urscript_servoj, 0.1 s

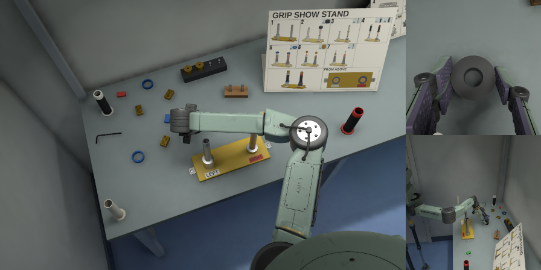R joints 43 99 -98 104 -118 82 -84, 839 8 828, 50 -28 -82, -50 -87 0, 50. Torso joints 617. Base. Camera 189 136 1893, 47 -10 -88, -32 -94 -6
servoj([0.7420, 1.7257, -1.7063, 1.8217, -2.0674, 1.4362, -1.4614])
rq_move(149)
set_torso([0.617])
set_base([0.000, 0.000, 0.0000])

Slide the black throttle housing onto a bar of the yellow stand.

servoj([0.7427, 1.7297, -1.7019, 1.8219, -2.0622, 1.4385, -1.4640])
rq_move(169)
